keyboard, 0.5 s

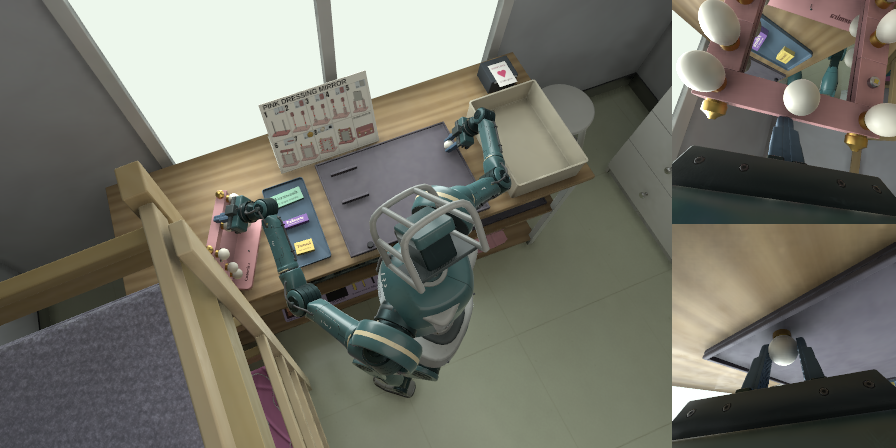R 341 1766 1124, -50 87 1, -1 1 -100, 35. L -475 1514 708, -85 51 9, -8 3 -100, 0. Base. Camera 1800, -5 91 41, 100 6 0

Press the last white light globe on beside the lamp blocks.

R> a29 r76 s15 q4 x33
